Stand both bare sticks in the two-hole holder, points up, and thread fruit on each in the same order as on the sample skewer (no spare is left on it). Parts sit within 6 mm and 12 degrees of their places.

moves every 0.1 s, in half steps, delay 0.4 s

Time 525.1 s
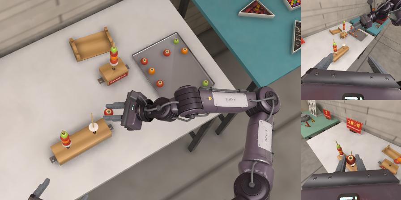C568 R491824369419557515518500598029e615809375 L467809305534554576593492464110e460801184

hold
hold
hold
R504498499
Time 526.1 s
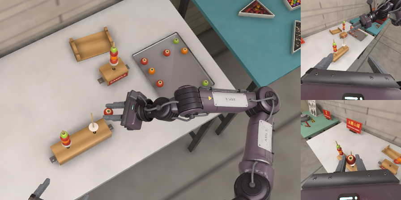C568 R491824370419557515518500598029e615809375 L467809306534555576593492464110e460801184

R454502506
R458506506
R468510504
R484516502
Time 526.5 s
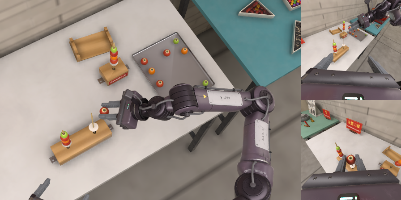C568 R485824371420558515518500598029e608810376 L467809306534555576593492464110e460801184

R496520501
R500520502
R502520500
R504524499
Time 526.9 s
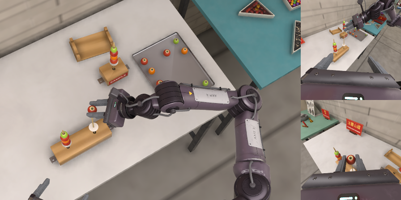C568 R477827372420558515518499598029e601812376 L467809305534554576593492464110e460801184

R504526499
R502532498
R502538498
R504546497
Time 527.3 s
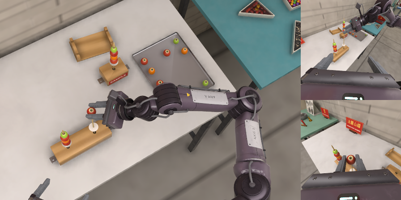C568 R477832372420558515518499598029e603814376 L467809305534554576593492464110e460801184

R506550497
R506554497
R504554497
R504554497
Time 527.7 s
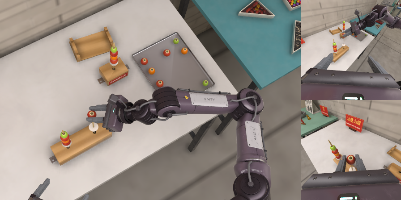C568 R477841372420558515518499598029e605817375 L467809305534554576593492464110e460801184

R504554497
R506554497
R506550497
R504538499
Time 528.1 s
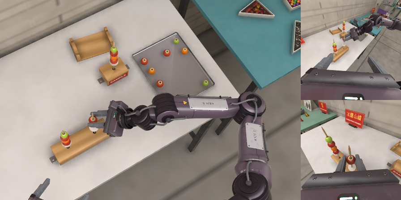C568 R478855372420558515518499598029e608821374 L467809305534555576593492464110e460801184

R502524500500500500517
R502510498
hold
hold
